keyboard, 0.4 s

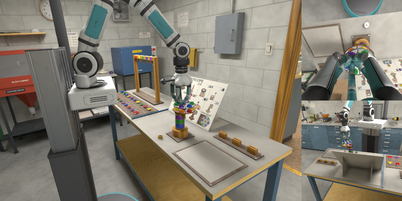R 137 307 863, 0 100 0, 53 0 85, 6, tips 0 -11 145, 11 -3 145, 6 9 145, -7 9 145, -10 -3 145. Base. Camera 535, -2 32 95, 100 6 0

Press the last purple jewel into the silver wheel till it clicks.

> a1 f14 x1 thumb 0 -9 6 index 12 -4 8 middle 7 10 8 ring -7 10 8 little -13 -4 8
